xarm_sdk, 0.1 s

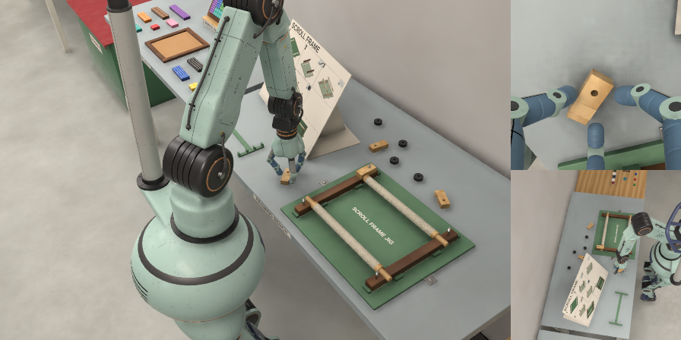R 305 137 26, -1 0 -100, 65 -76 -1, 41, tips 0 -29 146, 25 14 146, -25 14 146. Base. Camera -274 -829 1047, 33 67 -66, 86 -51 -10
arm.set_servo_cartesian([305.2, 136.6, 26.0, -179.6, 0.1, 40.4])
arm.set_gripper_position(248)
arm.move_thumb(0.0, -29.1, 146.0)
arm.move_index(24.7, 14.5, 145.9)
arm.move_middle(-24.7, 14.2, 146.0)
base.move(0.0, 0.0, 0.0)

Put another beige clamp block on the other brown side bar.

arm.set_servo_cartesian([305.2, 136.6, 19.1, -179.7, 0.0, 40.4])
arm.set_gripper_position(267)
arm.move_thumb(0.0, -30.6, 146.6)
arm.move_index(26.7, 15.1, 146.1)
arm.move_middle(-26.2, 15.2, 146.1)
base.move(0.0, 0.2, 0.0)
